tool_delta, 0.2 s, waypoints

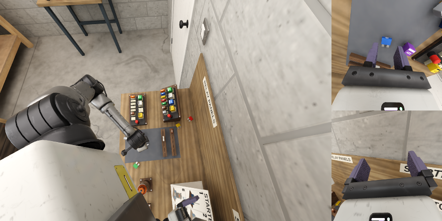R 117 512 -166, 83 -38 42, 38 -17 -91, 94. L -145 838 103, 0 100 0, -43 0 90, 41. Base. Head 56 69. Camera 905, 0 93 36, 100 0 0

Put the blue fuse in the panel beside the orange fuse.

R500500500 L498499502500453500500 B500500500 E499500
